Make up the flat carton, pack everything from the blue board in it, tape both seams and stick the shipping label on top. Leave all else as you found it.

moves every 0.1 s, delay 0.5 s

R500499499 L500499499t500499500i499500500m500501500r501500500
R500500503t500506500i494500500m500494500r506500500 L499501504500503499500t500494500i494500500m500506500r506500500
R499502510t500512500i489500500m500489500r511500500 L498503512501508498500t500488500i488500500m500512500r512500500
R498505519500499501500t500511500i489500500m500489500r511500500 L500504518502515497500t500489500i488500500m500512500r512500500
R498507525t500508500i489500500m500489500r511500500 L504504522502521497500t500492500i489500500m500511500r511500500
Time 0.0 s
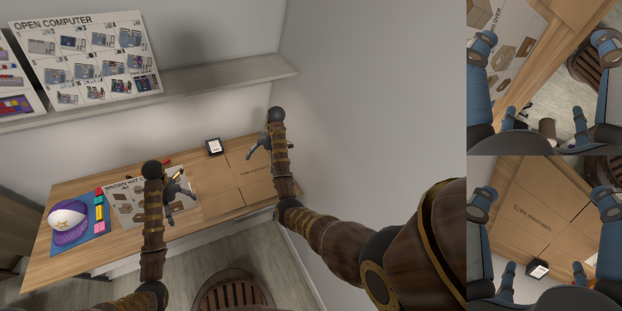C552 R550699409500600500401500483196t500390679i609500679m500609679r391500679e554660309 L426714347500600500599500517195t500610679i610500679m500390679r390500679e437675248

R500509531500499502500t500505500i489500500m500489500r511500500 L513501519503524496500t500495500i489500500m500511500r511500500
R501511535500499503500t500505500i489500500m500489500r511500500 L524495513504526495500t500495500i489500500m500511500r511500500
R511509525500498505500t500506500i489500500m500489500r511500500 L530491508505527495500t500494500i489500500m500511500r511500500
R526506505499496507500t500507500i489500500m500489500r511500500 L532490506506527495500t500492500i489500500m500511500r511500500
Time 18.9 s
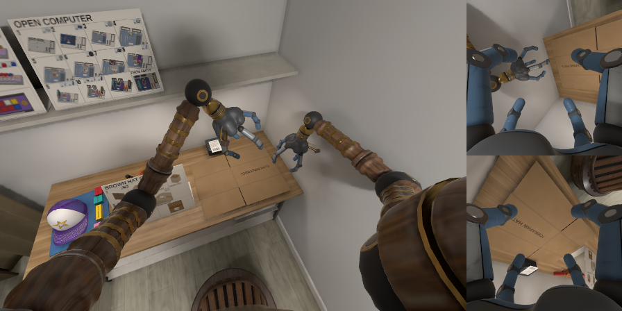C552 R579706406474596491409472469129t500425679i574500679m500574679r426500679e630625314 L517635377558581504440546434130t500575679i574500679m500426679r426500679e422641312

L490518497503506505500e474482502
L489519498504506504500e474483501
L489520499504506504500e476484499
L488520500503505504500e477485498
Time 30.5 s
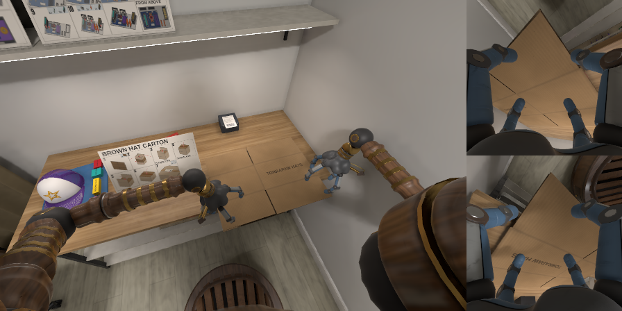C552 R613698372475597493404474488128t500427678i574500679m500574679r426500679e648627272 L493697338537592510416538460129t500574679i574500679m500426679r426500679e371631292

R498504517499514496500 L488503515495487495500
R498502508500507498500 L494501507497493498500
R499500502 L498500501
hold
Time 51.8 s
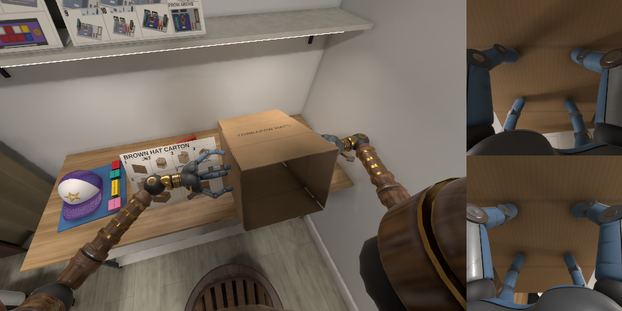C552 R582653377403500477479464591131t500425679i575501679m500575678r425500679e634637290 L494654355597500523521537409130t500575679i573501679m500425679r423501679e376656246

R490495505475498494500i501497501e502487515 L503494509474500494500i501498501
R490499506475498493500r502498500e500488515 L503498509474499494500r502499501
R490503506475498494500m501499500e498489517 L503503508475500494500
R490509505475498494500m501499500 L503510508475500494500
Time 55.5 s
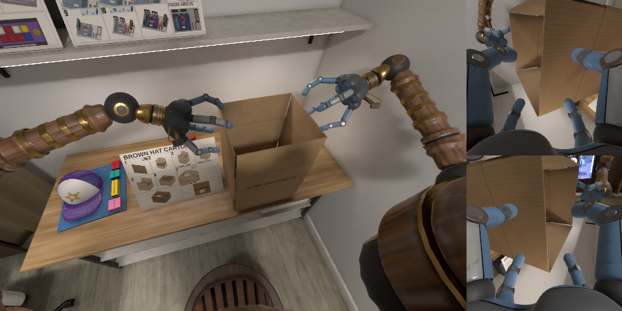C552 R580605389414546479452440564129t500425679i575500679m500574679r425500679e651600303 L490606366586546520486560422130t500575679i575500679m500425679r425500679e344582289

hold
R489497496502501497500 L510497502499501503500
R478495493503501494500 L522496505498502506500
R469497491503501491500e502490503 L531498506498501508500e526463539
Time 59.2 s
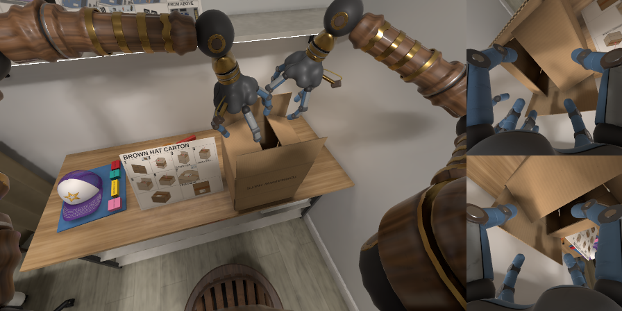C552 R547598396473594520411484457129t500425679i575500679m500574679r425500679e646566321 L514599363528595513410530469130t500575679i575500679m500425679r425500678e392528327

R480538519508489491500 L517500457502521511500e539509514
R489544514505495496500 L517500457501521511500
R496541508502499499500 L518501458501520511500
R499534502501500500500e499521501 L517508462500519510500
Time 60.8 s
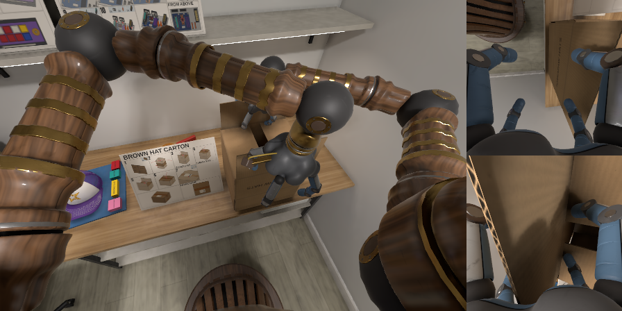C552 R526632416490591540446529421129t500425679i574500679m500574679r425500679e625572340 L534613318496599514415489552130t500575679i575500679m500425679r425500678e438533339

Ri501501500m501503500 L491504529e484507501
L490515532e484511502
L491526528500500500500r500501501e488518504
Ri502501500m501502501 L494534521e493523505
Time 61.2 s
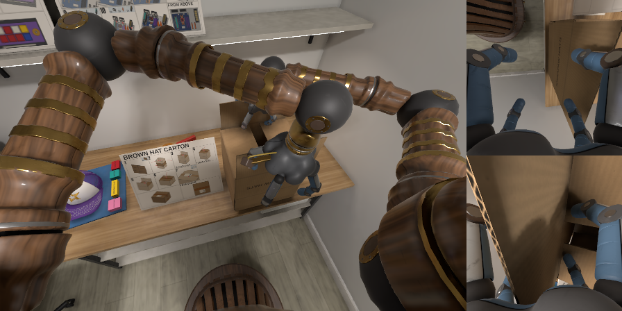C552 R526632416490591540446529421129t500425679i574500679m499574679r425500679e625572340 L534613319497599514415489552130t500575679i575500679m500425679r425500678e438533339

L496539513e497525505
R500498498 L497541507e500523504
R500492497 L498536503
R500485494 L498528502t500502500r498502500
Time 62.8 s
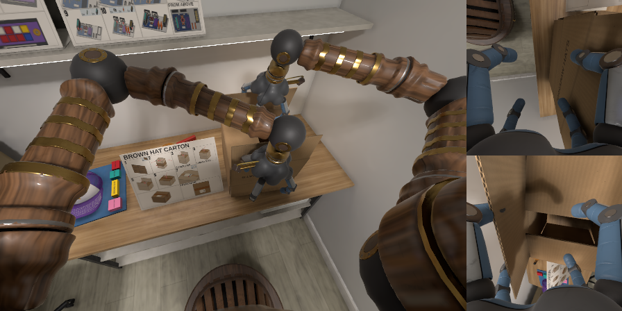C552 R532614400492595531446522419145t500410677i575500679m500575679r417482677e632560336 L530640333498598519417488554128t500573679i575500679m500425679r437490679e432548342

Rt500517499r514517500 Lr476516497
R498503492r515518499 L499499506t500505500r475516497
R497503497t500516498r516519499 L500499503r474517496
R496503502r517518498 L500497500r473517496
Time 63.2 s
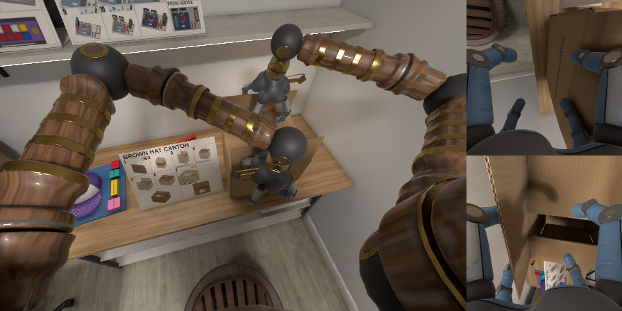C552 R533613399493596528446520418132t500423679i575500679m500575679r420493678e631559336 L530640331499597524418486556128t500573679i575500679m500425679r432495679e434546342

R495502505t500512498r517515498 L500491499r474516496
R495500506t500508498 L500484499t500501499
R496499507t500505499r515510498 L500480500
R496498508t500502500r514507499 L499479502t500497500r487511497
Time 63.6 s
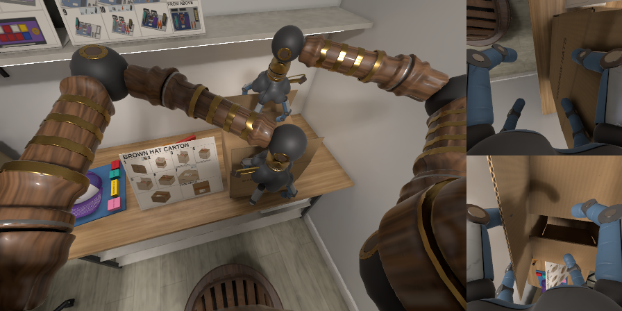C552 R533613400493595530445521419128t500427680i575500679m500575679r421498679e631560336 L530640330499598522419487557131t500575679i575500679m500425679r431497678e433547342

R496498511t500499500r512504499e492498506 L498478503r492509498e494489498
R496498513t500496500r508500499e492497506 L497478503r498505500e495487497
R495498514t500492501r505498500 L498475504r502502501
R494498515t500491501r501497500 L498472506r505499502
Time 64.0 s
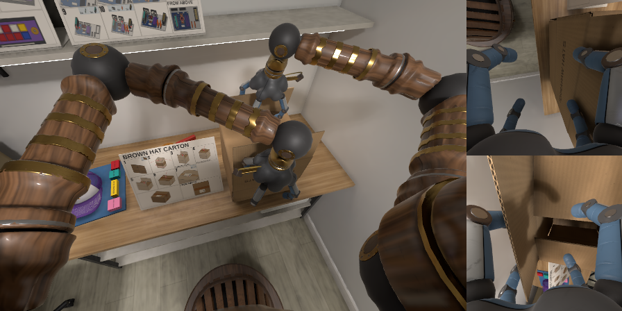C552 R531613404492595529446520419120t500435678i575500679m500575679r426510678e629560337 L531636328498598520419487557133t500578678i575500679m500425679r416504678e434546341

R494496518r499496501 L497471507r507497502
R494496519r496495501 L497473507r510492502
R494496518r495495501 L497476506r510491501e495488496
R495496516r493492500 L498480504r508493500
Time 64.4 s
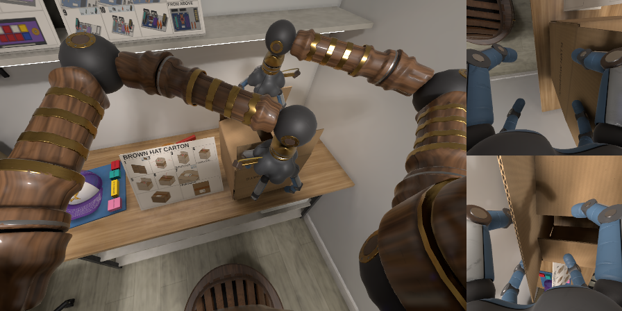C552 R530613410493595529446520418122t500433678i575500679m500575679r435513678e626559340 L531628330498598520418488555130t500575679i575500679m500425679r410511677e433541341

R496496509r494494500 L499489502r504496500
Rr495496500
L499499498
L499499498
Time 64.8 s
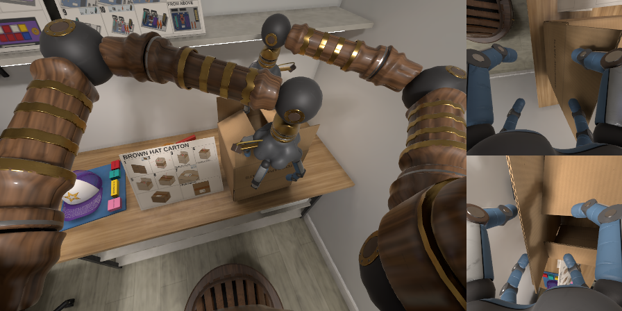C552 R527612418492596529446520418129t500426679i575500679m500575679r433508679e621559343 L530616334499598519417488554130t500575679i575500679m500425679r419506679e430536339

hold
hold
hold
R498500498 L498500498
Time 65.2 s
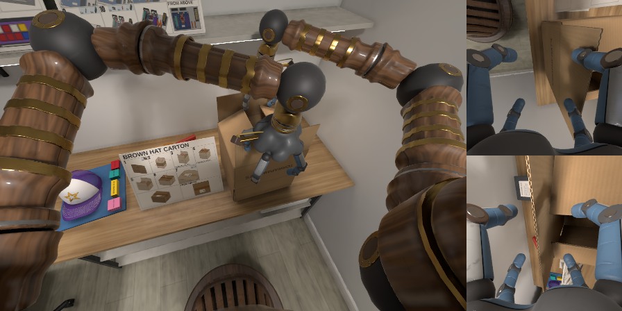C552 R526611422492595529446520418129t500426679i575500679m500575679r426501679e618558345 L530612335498598519417488554130t500575679i575500679m500425679r425500679e429532338

hold
R499499498
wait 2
R494501506503498501500t500494500i505500500m500505500r494500500 L501499499499499500500
R489503514506497501500t500493500i506500500m500506500e494504504 L502499499499498500500
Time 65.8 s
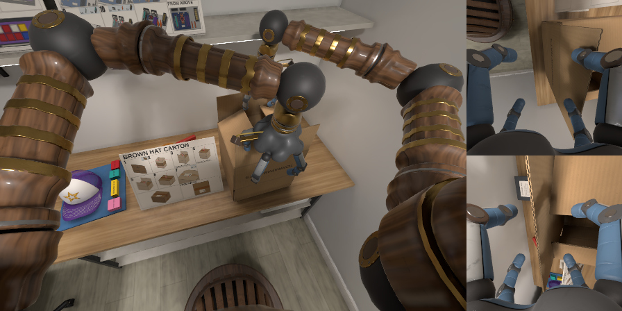C552 R526611422492595529446521418129t500426679i575500679m500575679r426500679e618558345 L530612335498598520417488554130t500575679i575500679m500425679r425500679e429532338

R488506516507497501500t500495500e494506504 L503499499499498500500
R488509515507497501500e494510504 L503499499499498500500
R491514510506497501500e497514503 L503499498499498500500
R495517505e499513501 L503499498499498500500
R498519500 L503499498498498500500
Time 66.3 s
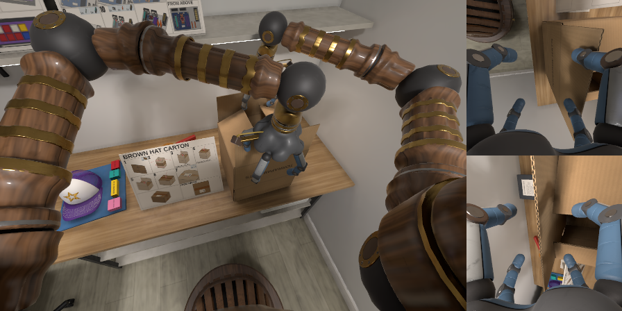C552 R525611424491594532447523418135t500422679i577500679m500577679r423500679e618559346 L530612335498598519416488554130t500575679i575500679m500425679r425500679e429533338

R498519499501500501500 L502499498498498500500
R499520499 L502499499499498500500
R499521499m501501499 L503500499499498500500
R499519499i501501500 L503499499499498500500
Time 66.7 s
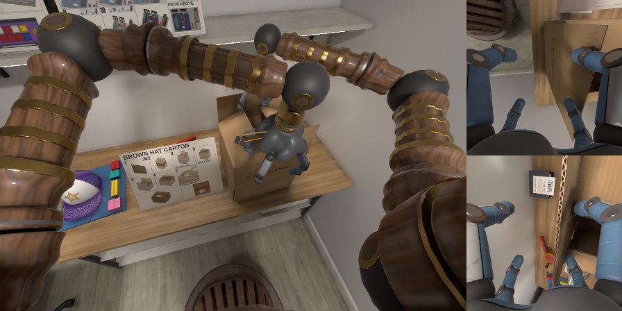C552 R521618431489591539451529418141t500419679i580500679m500580679r420500679e616563347 L532612335497599517415489551130t500575679i575500679m500425679r425500679e431534338

R499515499 L502499499499498500500
R499509499 L501499498
hold
hold
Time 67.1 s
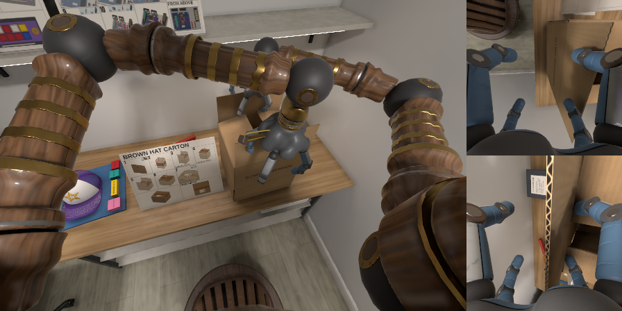C552 R521626431488591540451529418141t500419679i580500679m500580679r420500679e617568347 L533612335496599514413490549130t500575679i575500679m500425679r425500679e433534339

Rm500502501
R499499496 L498499501
R502499488e505499497 L495498510
R506500478m500503500e511500493 L492498520
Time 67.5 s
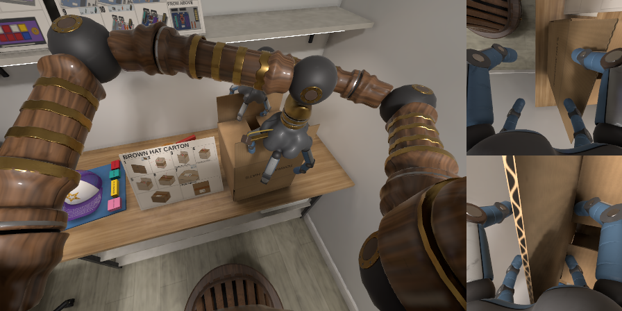C552 R521631431488591540451529418141t500419679i580500679m501580678r420500679e616572346 L534612334496599513412490547130t500575679i575500679m500425679r425500679e434534339

R509499470i502500500e518502488 L490501528
R509499467e519502487 L489506533
R507500475 L488515532
R504501485 L489524528r499502500e493517503
R500501496i502501500 L492531520500500500500e496516503
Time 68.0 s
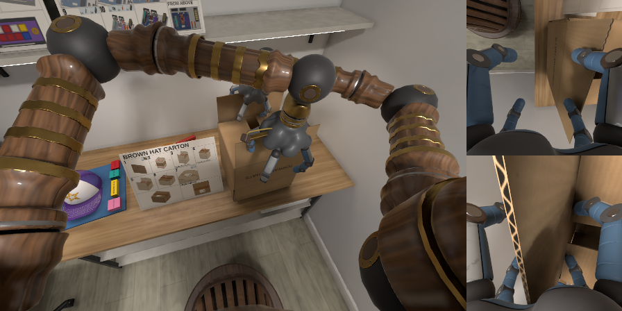C552 R521631429488591540451529418141t500419679i580500679m500580679r420500679e618572346 L534611337496599513412490547130t500575679i575500679m500425679r425500679e433534339

R497501506 L495536511r498502500
R493501518 L498538502
R490501528 L499537497
R490502528i500500501m500499500 L499532496r498500500e503518503
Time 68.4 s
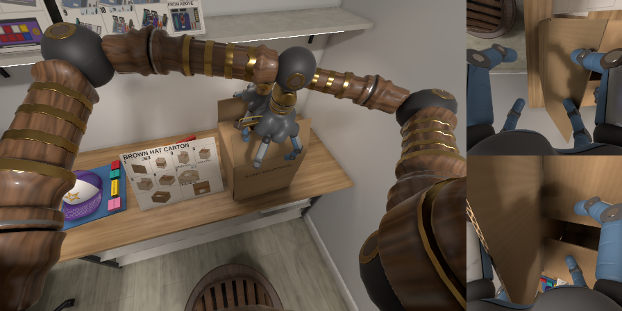C552 R525631418488591540450530418142t500419679i581499679m500581679r420500679e625572341 L530614350496599513412490547128t500573679i575500679m500425679r426499679e428538340

R492502522i499500501 L499525497
R495500512 L499515496r502497501
Ri498500500m500499500 L500506496
Lr504496501
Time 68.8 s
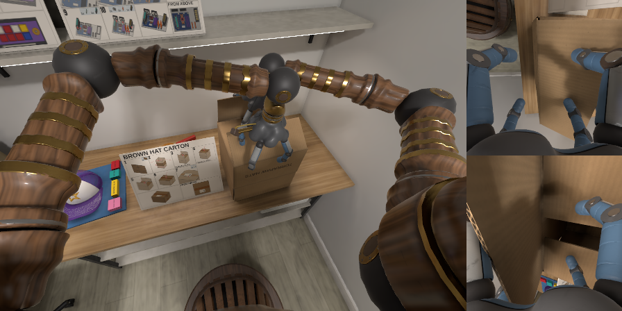C552 R524631421488591539450529418144t500419679i582500679m500582679r419500679e623572342 L528628356496599513412490547130t500575679i575500679m500425679r426501678e428545341

Rm500498500
R499499500 Lr505495501
R499499500
R500491498 L499503499r506495501
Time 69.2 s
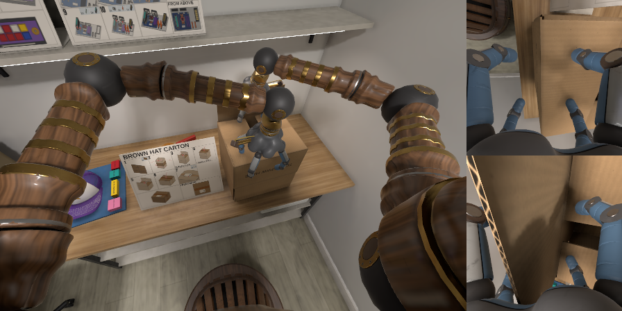C552 R521632430488591539451528418143t500419679i582500679m500582679r419500679e617572346 L528638356496599514412490547130t500575679i575500679m500425679r422503678e428550342

R502480495 L499503500r506495501
R505471489500500500500e506483497 Lr505495501
R507468481499500499500 L499504498
R509472473497500499500
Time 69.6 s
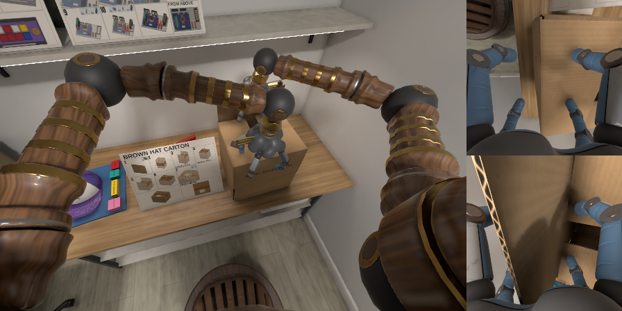C552 R521632430488591540451529418142t500419679i581500679m500581679r419500679e617572346 L528638356496599515412490546130t500575679i575500679m500425679r422502678e428550342

R509481465496500499500m500501500
R510491463495500498500e512492491 Lr501498501e503505500
R511501462492500498500e509495493
R510510463490500497500e508500494
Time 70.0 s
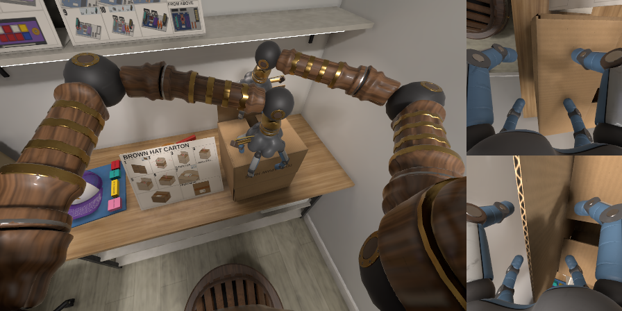C552 R522625428488591540450529418142t500419679i581500679m500580679r419500679e619568345 L528639356497599515412490546130t500575679i575500679m500425679r426499679e428551342

R510517464489500496500 Lr499500501
R508525468486500496500 L499499496
R507529474485500496500t500503500 L501493493r495503502
R504528483486500496500r503502500 L505485483r495504502
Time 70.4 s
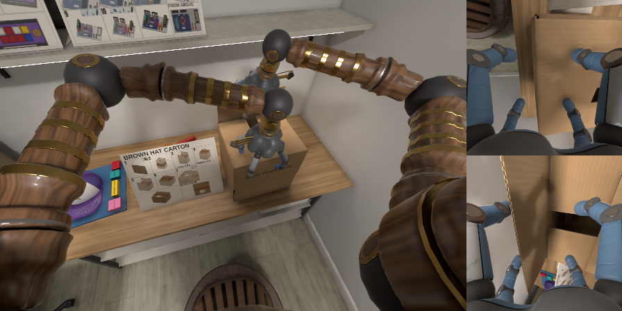C552 R527616414490593536451527417142t500419679i581500679m500581679r419500679e626562341 L528638357497599515412490546130t500575679i575500679m500425679r427499678e427550342

R501523490488500496500t500504500 L508478471r495504501
R500520494490500497500r504502500 L510477464r497501500e512488500
R500519496492500498500 L511479463r500500499e514488500
R500518497494500498500i501501500r505502501 L509484467e514489499
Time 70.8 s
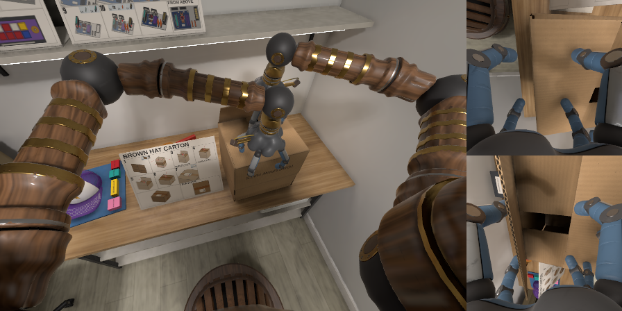C552 R531621399494597521452516414145t500417679i581500679m500581679r417499679e629562339 L528637356497599515412491547130t500575679i575500679m500425679r430496679e427549342

R499516498495500498500 L507488475
R499511499r505501501 L504492485
R499507499
Rt500499500
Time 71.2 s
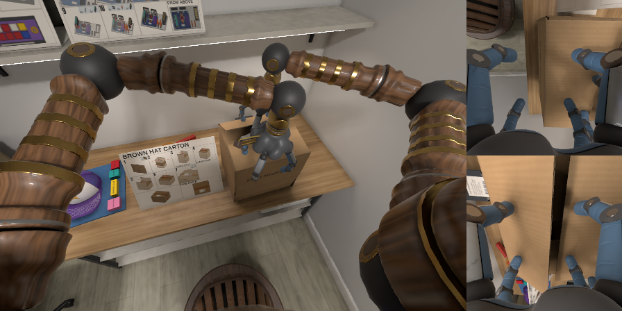C552 R533631394498600506452504412142t500420679i580499679m500581679r417499678e626566340 L531629346496599513412490547130t500575679i575500679m500425679r424500680e431545341

Ri502501500r504499501
hold
Rt500499500i502502500
Rt500499500r504499501
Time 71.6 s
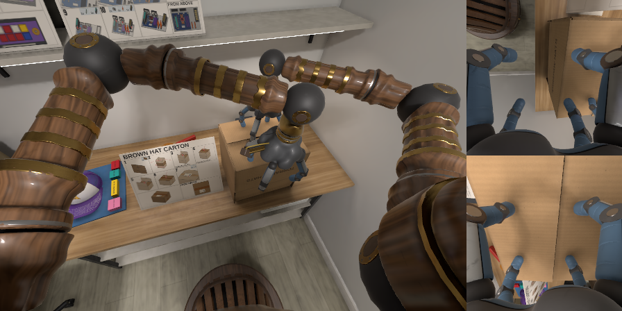C552 R533636393499600500452500412140t500421679i580499679m500581679r419501678e624569342 L534624335496599513412490547130t500575679i575500679m500425679r425500679e435541341

L500499499
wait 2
R499499498t500498500i503502500m500501500r502499501 L498496497
R500493497t500492500i509502500m500507500r496499501 L496493495
R500490493t500487500i517502500m500512500r488499501 L495490494
R500491490t500489500i518501499m500512500r485500500 L494489493
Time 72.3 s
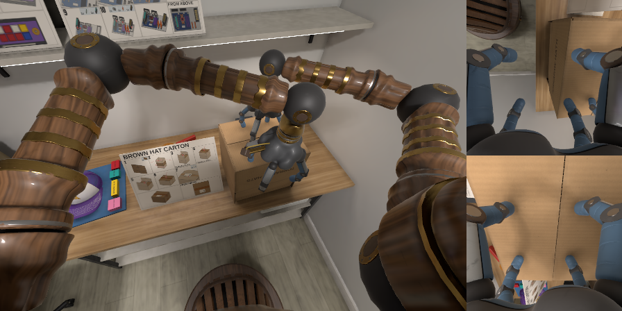C552 R533636393499600500453500412142t500420679i581500679m500581679r419501679e624569342 L534624335496599513412490547130t500575679i575500679m500425679r425500679e435541341

R501491489i514500499r487501500 L494489492
R501491489i505499499r492502499e502493499 L495489493
R500489490t500499500i496499500 L495489494e496493498
R499487493t500501500i494499501m500501500r500502499 L494489493
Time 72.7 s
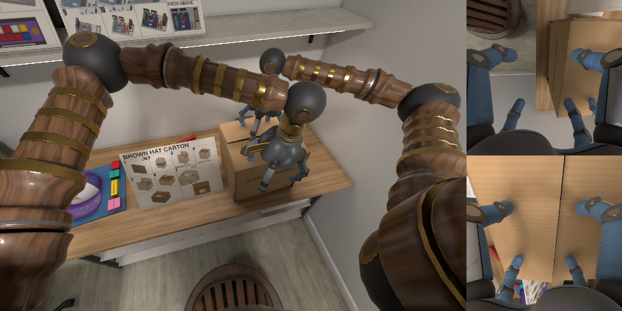C552 R533634393499600500452499412147t500417679i583501679m500583679r418500679e624568342 L534622334496599513412490547130t500575679i575500679m500425679r425500679e435541341

R499486495i495499501r502502500 L494489493
R499486497m500498500r500501500 L494489493
R499486498t500505501i491500502m500492501r506500502 L495488494
R499485499t500510502i486500502m500485502r514500503 L495489493
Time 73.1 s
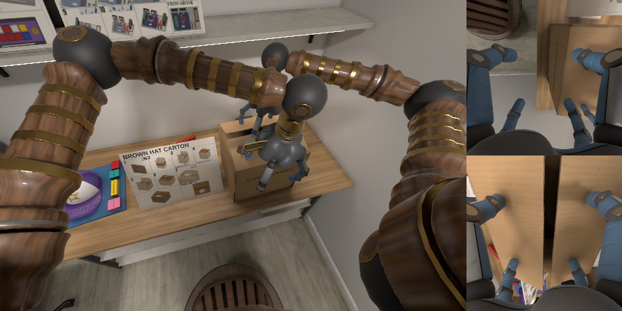C552 R533629389499600500452499412171t500404679i602501678m500595679r401499679e626565340 L532617332496599513412490547130t500575679i575500679m500425679r425500679e432538340

R499484499t500512502i483500502m500483502r518500503 L495490493
R499485498t500507501i489500501m500490501r512500501 L495490493
R499486498t500491499i511500499m500513499r493500498 L495490494
R499487499i515500498m500516498 L495492495
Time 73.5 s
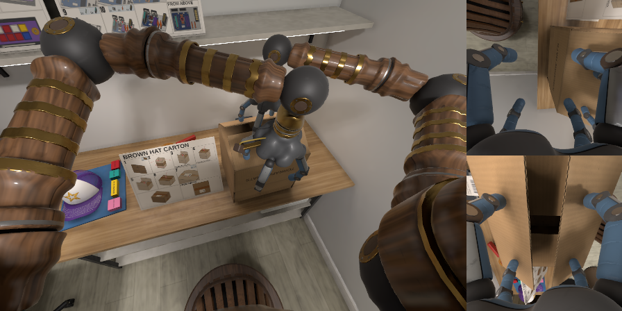C552 R534623387500600500452499412171t500405678i597500679m500595679r400500679e626561340 L529613329496599513412490547130t500575679i575500679m500425679r425500679e430535339

R499492499
L499498498
hold
hold
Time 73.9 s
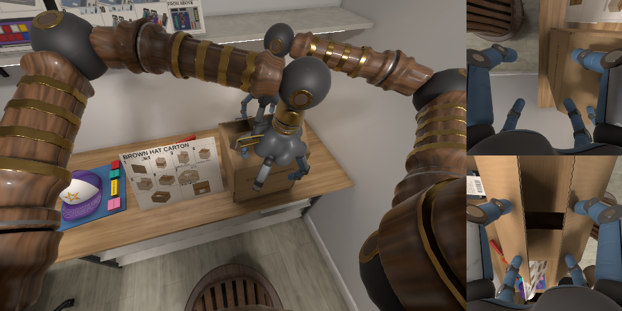C552 R534617387500600500452499412143t500416681i580500681m500579681r416500681e626558340 L528608327496599513412490547130t500575679i575500679m500425679r425500679e429532338

R499493498501507500500t500507500i498500500m500497500r502500500e498493501 L488500496e489498498
R499485498501516499500t500512500i492500500m500491500r507500500 L476500492e477498496
R498477498501524499500t500511500i488500500m500488500r511500500 L464502489e465502495
R498473497502530500500i488500500m500488500r511500500 L455506490498501500500e456507493
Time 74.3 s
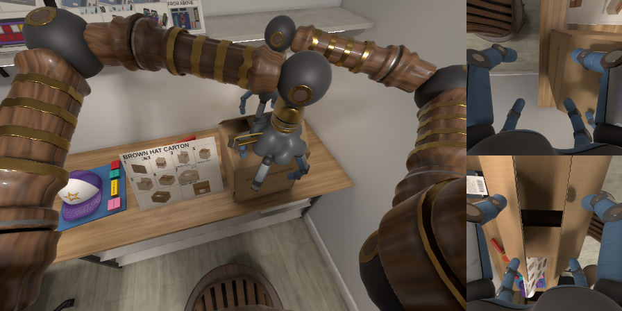C552 R534614387500600499452499412169t500405679i594500679m500594679r406500679e626557340 L527606326496599513412490547130t500575679i575500679m500425679r425500679e428531338

R500477496502535500500t500503500i488500500m500488500r511500500 L451515494496501499500e448516491
R502484493502537500500t500503500i488500500m500488500r511500500 L450524498494501499500e445525489
R505491491502537501500t500505500i488500500m500488500r511500500 L451529501493501499500e446530486
R507496488502537501500t500507500i488500500m500488500r511500500 L452530501493501499500e446530482
